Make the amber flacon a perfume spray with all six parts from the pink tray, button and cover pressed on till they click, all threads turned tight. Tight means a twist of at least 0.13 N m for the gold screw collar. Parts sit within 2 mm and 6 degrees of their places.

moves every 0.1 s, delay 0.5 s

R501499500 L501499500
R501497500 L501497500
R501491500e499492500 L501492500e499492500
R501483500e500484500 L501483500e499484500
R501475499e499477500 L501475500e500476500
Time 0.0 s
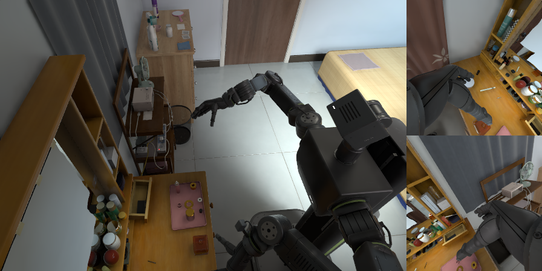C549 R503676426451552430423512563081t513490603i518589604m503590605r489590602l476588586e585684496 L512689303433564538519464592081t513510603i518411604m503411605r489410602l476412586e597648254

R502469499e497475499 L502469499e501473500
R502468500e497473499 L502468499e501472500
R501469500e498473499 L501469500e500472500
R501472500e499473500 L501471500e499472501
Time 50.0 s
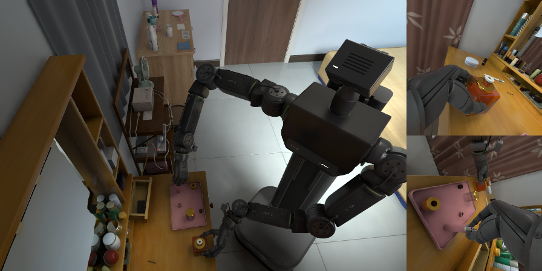C549 R475742394456588484536501407004t513526605i513548606m505537562r491534555l482533550e510660476 L503753331409541488487500599052t513490605i517425607m503426606r490425602l477428592e610720341

R507446486500495500500i503484494r500500498
R513455472500490500500m500500497r500500498l500500498
R519471457501485500500
R523484446501481500500m500500498r500500498l500500498 Li501512500r500507500
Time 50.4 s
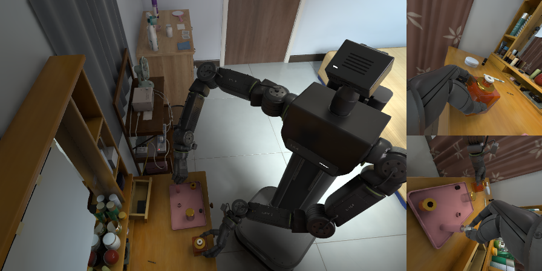C549 R474737393456588484536501407002t513527604i514546606m505537560r492534554l482533548e511660478 L503753331409541488487500599052t513490605i517425607m503426606r490425602l477428592e610720341

R525493441500479500500m500500498r500500498e470497455
R527497439500477500500e470496449
R527498439500477500500m500500498r500501498l500501499e473496445
R527498438500477500500e476499441
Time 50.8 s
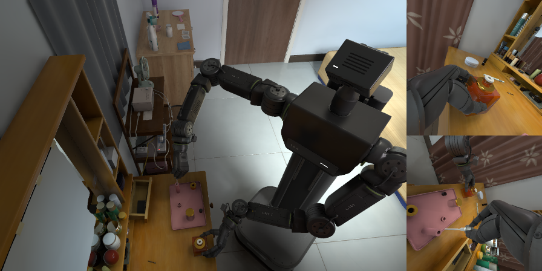C549 R477720388457588481543501410002t513527605i513546606m505537557r492534551l483533546e514658481 L503753331409541488487500599052t513490605i517425607m503426606r490425602l477428592e610720341

R527498438500478500500e480501439
R527498438500478499500e484503436
R527499439500478499500m500501499r500501499l500501499
R526501442499479500500
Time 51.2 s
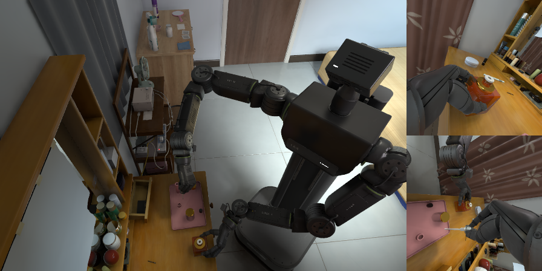C549 R485718368463589472563502423002t513527605i514546606m506537554r492534549l482533545e505657467 L503753331409541488487500599052t513490605i518425607m503426606r490425602l477428592e610720341

R521506453499482500500
R516511466499487500500
R509510481
hold
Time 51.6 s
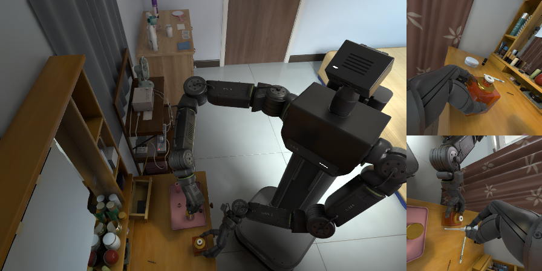C549 R494718347472589464581502442002t513527605i514546606m506537553r492535548l482534544e497657447 L503753331410541488487500599052t513490605i518425607m503426606r490425602l477428592e610720341

hold
hold
R501500500
hold
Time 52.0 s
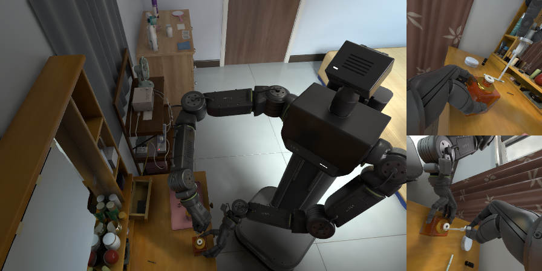C549 R500720332480589459591501459002t513527605i514546606m506538553r492535547l482535543e496660429 L503753331410541488487500599052t513490605i518425607m503426606r490425602l477428592e610721341

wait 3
R503499499
R504499498
R504500498
R503501499
R502502499
R502503500
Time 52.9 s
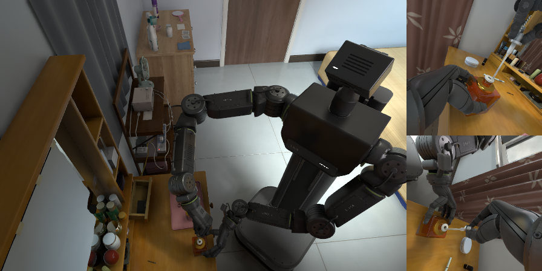C549 R501721331481589459592501460002t513527605i514546606m506538553r492535547l482535543e496662426 L503753331409541488487500599052t513490605i518425607m503426606r490425602l477428592e610721341

R501504500
R501504500
R501503500
hold
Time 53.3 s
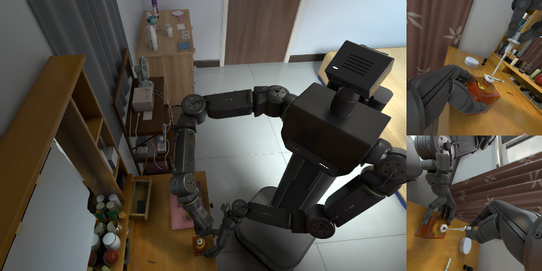C549 R501721330481589459592501460002t513527605i514546606m506538553r492535547l482535543e496662426 L503753331409541488487500599052t513490605i518425607m503426606r490425602l477428592e610721341

hold
hold
hold
hold
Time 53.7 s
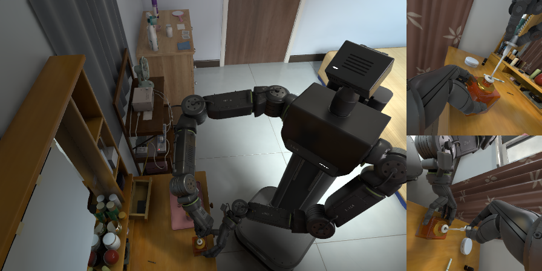C549 R502723330481589459592501460002t513527605i514546606m506538553r492535547l482535543e496663426 L503753331409541488487500599052t513490605i518425607m503426606r490425602l477428592e610721341

hold
R500503500499500499500
R500508501
R499514502498500498500
R499519502498500498500e502513500
R499522502e502512497
R500523501
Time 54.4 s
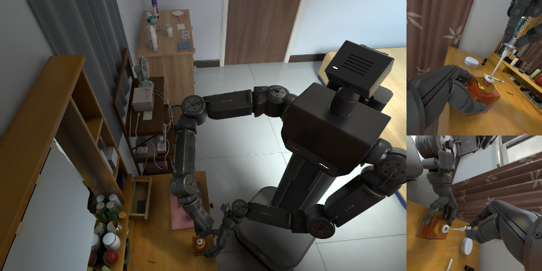C549 R502723330481589459592501460002t513527605i514546606m506538553r492535547l482535543e496663426 L503753331409541488487500599052t513490605i518425607m503426606r490425602l477428592e610721341

R501521500
R501519500
R501516500 Lt499459486i499512500m501521496
R501514500
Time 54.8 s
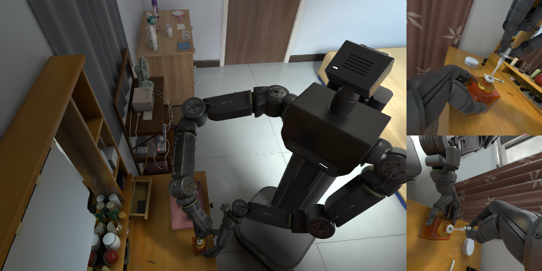C549 R501729331483589457592498460002t513527605i514546606m506538553r492535547l482535543e496667426 L503753331409541488487500599052t513490605i518425607m503426606r490425602l477428592e610720341

R501512500
R501510500t503516494r499501499
hold
hold
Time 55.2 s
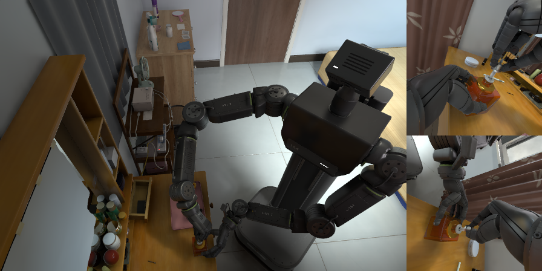C549 R501735331483588457592498460002t513527605i514546606m506538553r492535547l482535543e497670425 L503753331409541488487500599052t513490605i518425607m504426606r490425602l477428592e610720341

hold
R501500500500501499500t502512496i502488495
Rt501504499i501496499
Rt500499500i500501500
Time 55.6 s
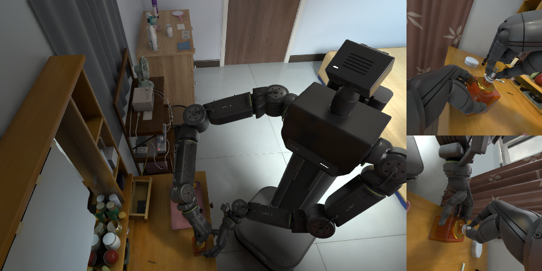C549 R501739331483588456592498460002t513528604i514546606m506538553r491536547l482535543e498673424 L503753331409541488487500599052t513490605i517425607m504426606r490425602l477428592e610720341

R501500500500499501500t500499500i500501500
Rt500498500i500502500
R501498500t500501500i500499500
R501487500t500497500i499503500
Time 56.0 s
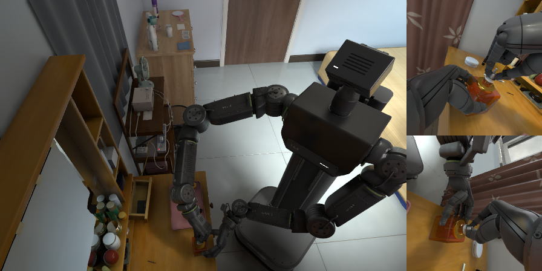C549 R501739331483588456591497459003t513527604i513546606m506538553r491536547l482535543e498673424 L503753331409541488487500599052t513490605i517425607m504426606r490425602l477428592e610720341

R501476503t500492500i499512499m500498503r500499503l500500501e496485504
R499477520504500499500t500487500i499516499m500499503l500498505
R495485540508499497500t500488500i500514499m500500505r500498506l500499504
R493499555511499496500t500494500m500500505l500499502
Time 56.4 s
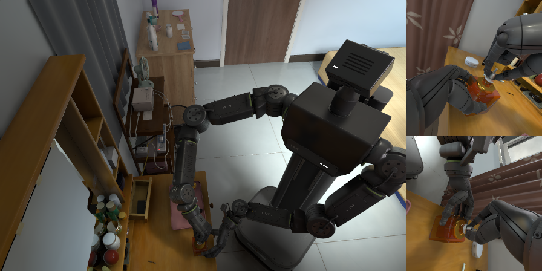C549 R501740331483588456592498460006t513525604i514549606m506538553r491536547l482535543e498673424 L503753331409541488487500599052t513490605i517425607m504426606r490425602l477428592e610720341

R491508562513499495500t500499500m500500505r500500503l501499502
R491514564514498495500m500500504r500500502l501499502e502495534
R491517565514498496500m500500503l501499502e503495532
R491518565514498496500r500500502e504496530
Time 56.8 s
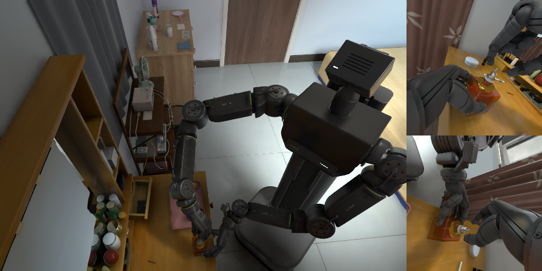C549 R500734334483589458592498460020t513516605i512561606m506537555r491535549l481534546e497669426 L503753331409541488487500599052t513490605i517425607m504426606r490425602l477428592e610720341

R491518566514499496500l500500501e505498529
R491518566514499495500e506498528
R491518566514499495500
R491519564513498496500
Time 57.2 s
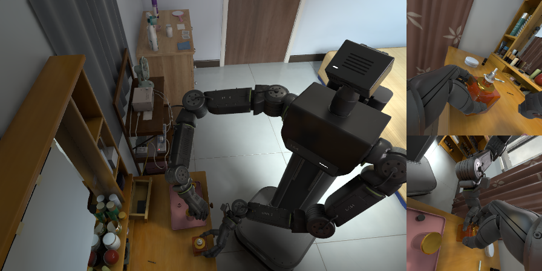C549 R497737357489596473592499461026t513513605i513565605m506537561r491534554l482532549e497666441 L503753331409541488487500599052t513490605i517425607m504426606r490425602l477428592e610720341

R491520561513498496500
R493522550511499497500
R495522535508499498500
R498516520
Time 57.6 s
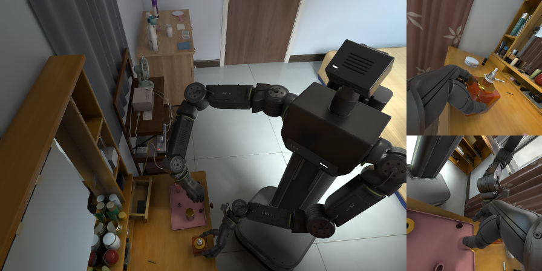C549 R494743377494599485593500462025t513513605i513565605m506537562r491534555l482532550e498665449 L503753331409541488487500599052t513490605i517425607m504426606r490425602l477428592e610720341

hold
R501502503501500500500
R501500501
hold
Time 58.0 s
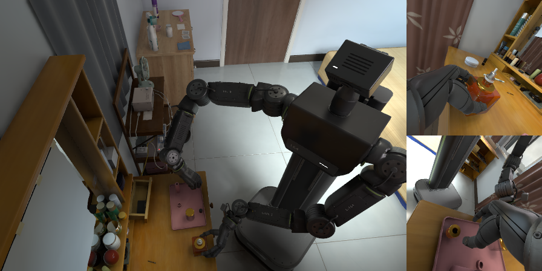C549 R492749396498600498593501464025t513513605i513565605m506537562r491534555l482532550e500666456 L503753331409541488487500599052t513490605i517425607m504426606r490425602l477428592e610720341

hold
hold
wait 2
R501506499
R502512499
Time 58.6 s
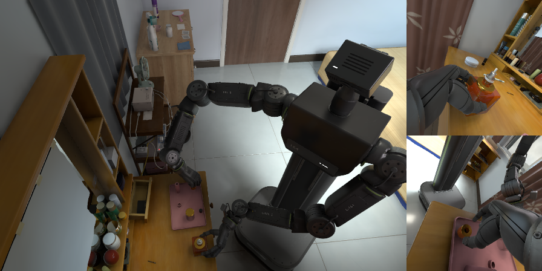C549 R491753400499600501593501464025t513513605i513565605m506537562r491534555l482532550e501667456 L503753331409541488487500599052t513490605i517425607m504426606r490425602l477428592e610720341

R502516499
R502515499t500503500i500497500
R501510499500501500500t500505500i500495500
R501504500500502500500t500505500
R501501500500501500500t500505500i500496500
R501499500500499500500t500504500i500496500
Rt500505500i500496500
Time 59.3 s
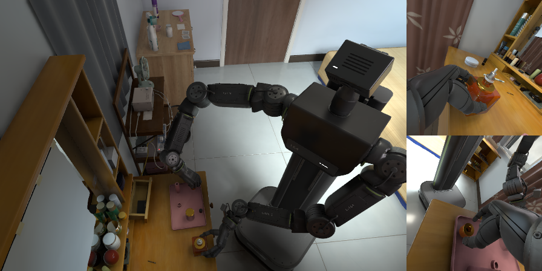C549 R491756400499600501593501464025t513513605i513565605m506537562r491534555l482532550e501669455 L503753331409541488487500599052t513490605i517425607m504426606r490425602l477428592e610720341

R501497499t500502500i500495500
R501487498t500506499i500494499
R502475494500501501500t501513497i502488497m500500497r500500498l501501498e499486505
R504468478500503501500t501519494i502483494e497486498 Li500512501m500521497r502507499
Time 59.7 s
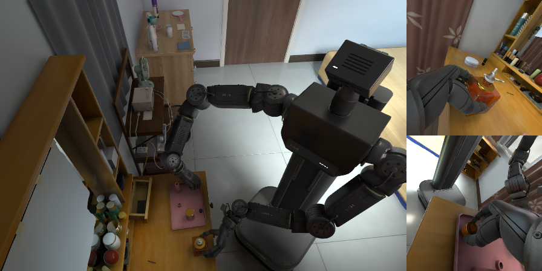C549 R491759400499600501593501463018t513518605i513560605m506537562r491534555l482532550e500670454 L503753331409541488487500599052t513490605i517425607m504426606r490425602l477428592e610720341

R507467460500505500500r500500498
R509471445500507500500t501519494i502482494m500500497r500500498l501500498
R509474438500508500500r500500498
R510477436500508500500m500500497r500500498l500500498
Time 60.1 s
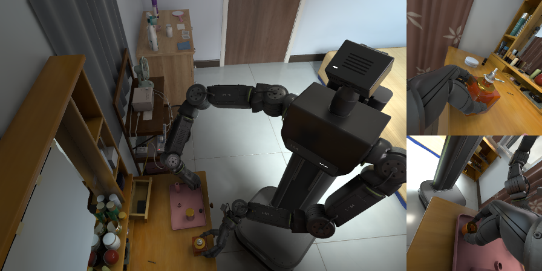C549 R491757399499600501593501464015t513520605i513558606m506537562r491534555l482532550e500670454 L503753331409541488487500599052t513490605i517425607m504426606r490425602l477428592e610720341

R510477435499508500500e493498459
R510478435499508500500m500500497r500500498l500500498e494495455
R510478435499508500500
R510478435500509500500
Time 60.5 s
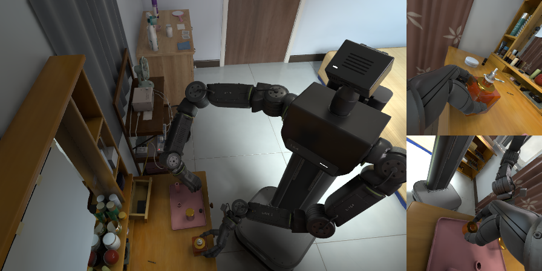C549 R493747389499600501592502460013t513522604i512557605m506537559r491534553l482533547e499666451 L503753331409541488487500599052t513490605i518425607m504426606r491425602l477428592e610720341

R510478435500509500500m500501498r500501498l500501499
R510479435499508500500
R510482437499508501500e507496450
R508490448499507501500e508499456
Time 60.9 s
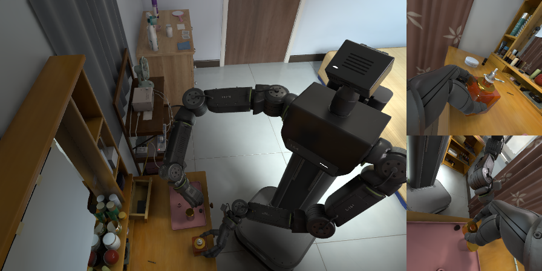C549 R496740367499600502587502451013t513522604i512557605m506537556r491534551l482533545e496665438 L503754331409541488487500599052t513490605i518425607m504426606r491425602l477428592e610720341

R506499461r500501499l500501499e509502466 Lt500459486m500521496r500507500
R504503478499503500500
hold
R501501497
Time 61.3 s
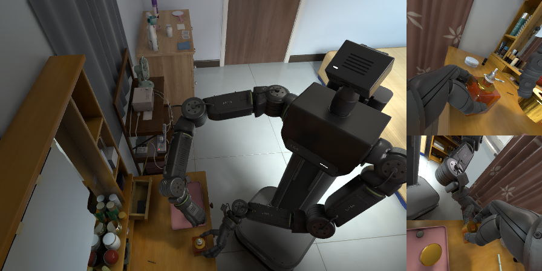C549 R498733345500600502582502443013t513522604i512557605m506538553r492535549l482534544e496664422 L503754331409541488487500599052t513490605i518425607m504426606r491425602l477428592e610720341

hold
hold
hold
hold
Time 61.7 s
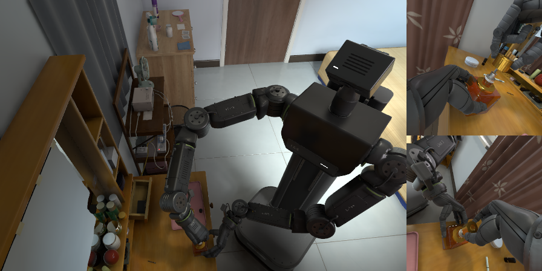C549 R500731330499600502578501438013t513522604i512557605m506538553r492536548l482535543e499664409 L503754331409541488487500599052t513490605i518425607m504426606r490425602l477428592e610720341

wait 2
R500507501t500518495r500501499
R499515502
R499518502
R500517502
R501515501
R501513501
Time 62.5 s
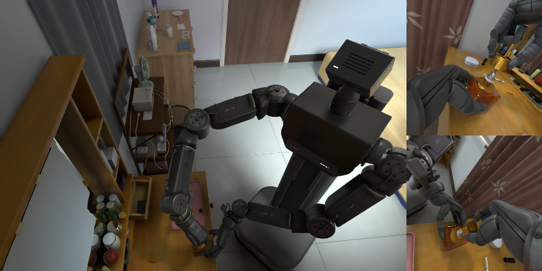C549 R500732330499600501578501438013t513522604i512557605m506538553r492536548l482535543e499664409 L503754331409541488487500599052t513490605i518425607m504426606r490425602l477428592e610720341

R501509500500500501500
hold
hold
hold
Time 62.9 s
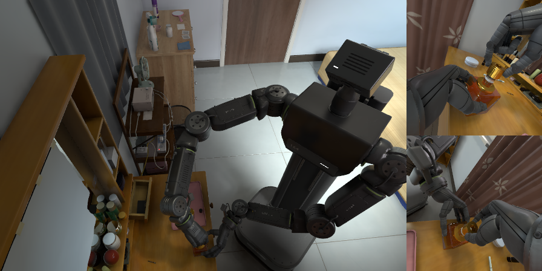C549 R500737330500600501578501438013t512522604i512557605m506538553r492537547l482535543e500667409 L503754331409541488487500599052t513490605i518425607m504426606r490425602l477428592e610720341

hold
hold
hold
R500500500500519500500t502525491i504476491e495492512
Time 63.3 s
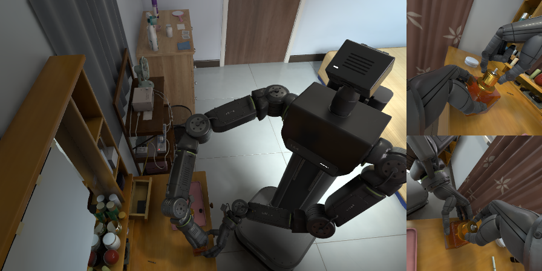C549 R500740330499600501578501438013t512522604i512557605m506538553r492537547l482535543e500669408 L503754331409541488487500599052t513490605i518425607m504426606r490425602l477428592e610720341

R500500500500539501500t502526490i504474490
R500500500500553501500i505474490
R501501500499556501500e494457509 Le499500501
R502500500498546500500t506525490
R502500500498533500500
R501500500498523499500
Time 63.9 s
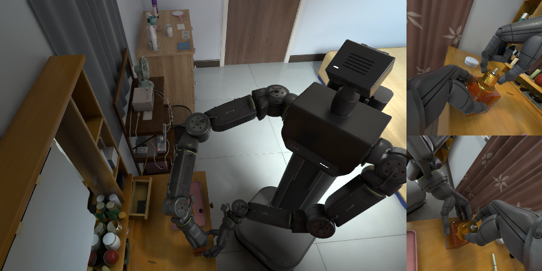C549 R500740330499600501571502430013t512522604i512557605m506538553r492537547l482535543e500669409 L503754331409541488487500599052t513490605i518425607m504426606r490425602l477428592e610720341

R500500501499519500500e511465475
R502500501500517499500
R503500501500516500500
R502500500500518500500
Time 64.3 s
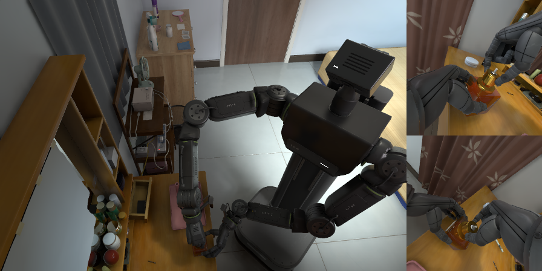C549 R500740330498600502521502402013t512522604i512557605m506538553r492537547l482535543e497657413 L503754331409541488487500599052t513490605i518425607m504426606r490425602l477428592e610720341

R501501500500529501500e492532520
R500500500500542501500
R500500500499553502500
R499500500498559502500e504529488
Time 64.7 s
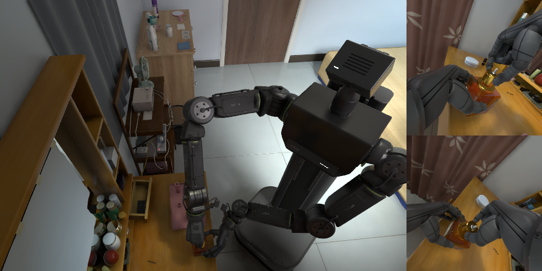C549 R500740330499600502499502400013t513522604i512557605m506538553r492537547l482535543e500645407 L503754331409541488487500599052t513490605i518425607m504426606r490425602l477428592e610720341

R500500500498561502500
R500500499499560502500t503523492i504478492e512518466
R501500499499547501500t500510498i501491498
R501500500500529501500t499500500i500501500
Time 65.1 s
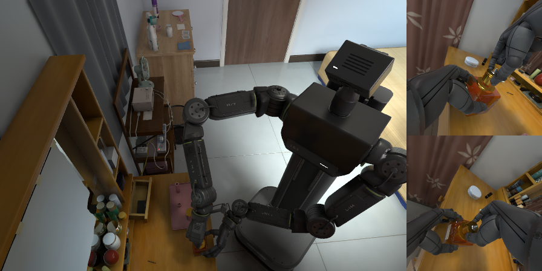C549 R500741330500600503465502406012t511523604i512557605m506538553r492537547l482535543e498654413 L503754331409541488487500599052t513490605i518425607m504426606r490425602l477428592e610721341

Rt500499500i499502500
R501500500501502501500i500502500
R501500500501482500500t501499500i500502500
R500500500501460500500t501496500i500504500e491488523
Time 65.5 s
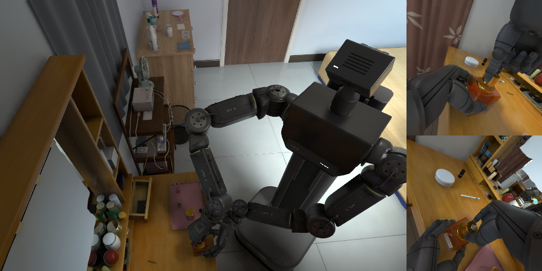C549 R500741330500600501414500449013t512522604i513556605m506538553r492537547l482535543e499662408 L503754331409541488487500599052t513490605i518425607m504426606r490425602l477428592e610720341

R500499500501443499500t501494500i500505500m500499504r500500503l500499501
R500499500500436499500m500500505r500498505l500498504e490479530
R501498500500440499500t500498500m500500505r500498506l500499503
R501498500499447499500m499500505r500499503l501499505e496482511
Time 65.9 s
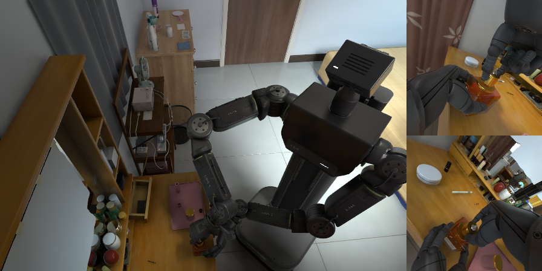C549 R500741330499600501407500463017t511519604i512559605m506538553r492537547l482535543e501664404 L503754331409541488487500599052t513490605i518425607m504426606r490425602l477428592e610720341

R501497500499454499500m499499504r500500502e500480499 Le497497501
R500497500499459499500m500499504r500500502l501499503e502483493 Le497497501
R499497498499464500500m500500502e501500497
R499497497498467500500m500500501l500500501
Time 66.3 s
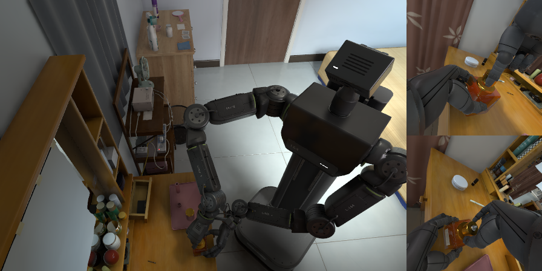C549 R500741330499600503445502416024t512514604i512564605m506537557r492535550l481534545e498660412 L503754331409541488487500599052t513490605i518425607m504426606r490425602l477428592e610721341

R501498498499468500500r500499501e498540513
R501499500500465499500
R501499501500455499500
R502498501500444499500t500504500i500497500
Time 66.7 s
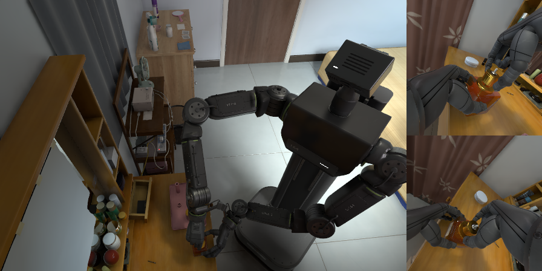C549 R500741331500600503496503400024t512514604i512564605m505536562r492535554l482533549e498653413 L503754331409541488487500599052t513490605i518425607m504426606r490425602l477428592e610720341

R503498500499436498500t500505500i500495500e517528461
R503498500499437498500t500505500
R504498500499455498500t500504500i500495500
Rt500504500i500495500
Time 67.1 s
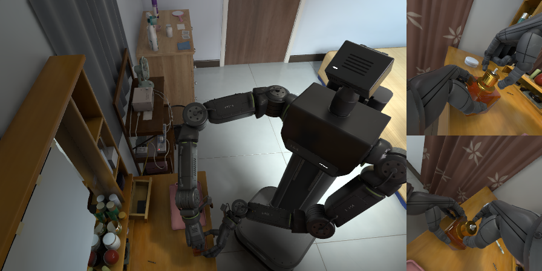C549 R499741330499600503533503406024t512514604i512564605m505537562r492534555l482533550e497662416 L503754331409541488487500599052t513490605i518425607m504426606r490425602l477428592e610721341

R502499501500491500500t500504500i500495500
R501500501500502501500t500499500i500495500
R500500500500523501500t501507498i501493498e491496521
R500500500500544501500t502517495i503483495m500500498r500500498l500500498
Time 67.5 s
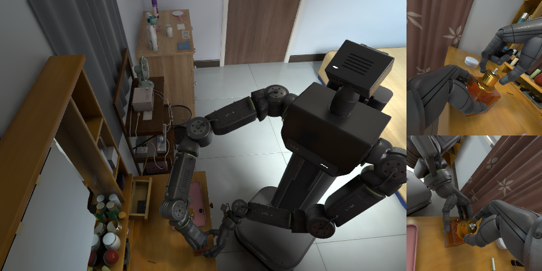C549 R499740330499600501585502448017t512519605i512561605m505536562r492534555l482533550e501672407 L503754331409541488487500599052t513490605i518425607m504426606r490425602l477428592e610720341

R499500501500560501500t503527490i504476490m500500497e482482546
R500499501499564501500i504475490r500500497l501500498
R501499500498558501500i505474490m500500497l501501498
R501499500497548500500t502525491r500500498e494462507
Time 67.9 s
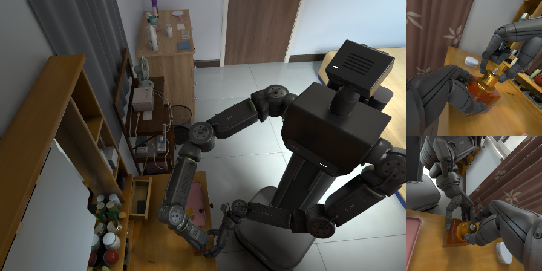C549 R500740330499600501590501457015t512519605i512558606m505536562r492534555l482533550e504674401 L503754331409541488487500599052t513490605i518425607m504426606r490425602l477428592e610720341

R501499500497542500500m500500497r500500498l500500498e498463496
R502499501498539499500r500500498l500500498
R503499501499540499500
R502499500499542500500t501526490m500500498r500500498l500500498
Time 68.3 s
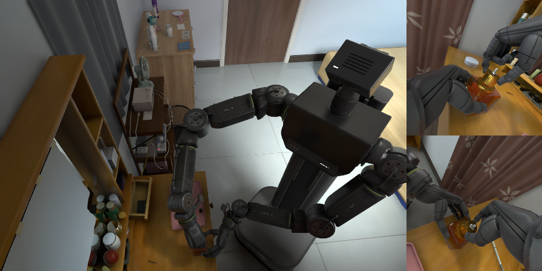C549 R499741330498600503547504412012t513522604i512557605m505537559r492534553l482533548e498669414 L503754331409541488487500599052t513490605i518425607m504426606r490425602l477428592e610720341

R501499500499547501500
R500499500498556502500e503524494
R500499500498563502500m500501498r500501499l500501499
R500499500498567502500e511521467
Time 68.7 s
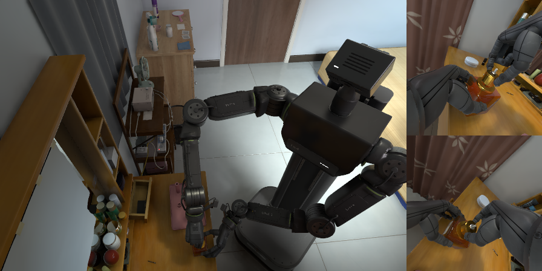C549 R499741330499600502499502400012t513522604i512556605m505537556r492534550l482533545e497657415 L503754331409541488487500599052t513490605i518425607m504426606r490425602l477428592e610720341

R500499500499559502500t502515496i502485496m500500499e512511463
R501499500499540502500t500502500i500499500m500499501r500499500l500499500e510502469
Rt501500500i500502500
Rt501500500i500503500r500499501
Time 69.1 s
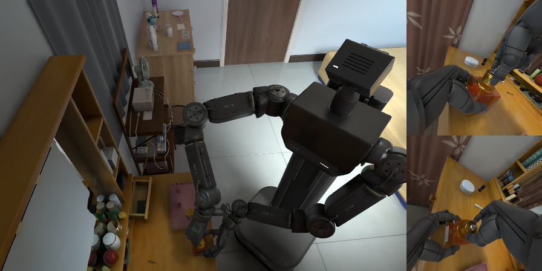C549 R499741330500600503446502416012t511522604i512556605m505537554r492534549l482533544e497662416 L503754331409541488487500599052t513490605i518425607m504426606r490425602l477428592e610720341

R500499501501492500500t501500500i500503500
R500500500501469499500t501499500i500503500e493491517
R500500499501450499500t502495500i500505500m500500503r500500502l500500502
R501499500501438499500t502495500m500500505e490481529
